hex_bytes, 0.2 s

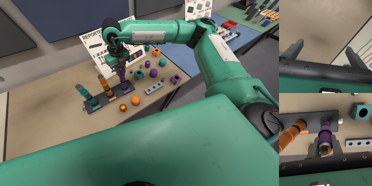R -103 393 368, 0 100 0, 77 1 64, 29. L -555 269 172, 0 100 -1, -58 -1 -82, 110. Base. Camera 567, 0 86 50, 100 0 0

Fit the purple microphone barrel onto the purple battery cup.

7FD7EF8027F7808D0ED3E800800800800800800000800800800
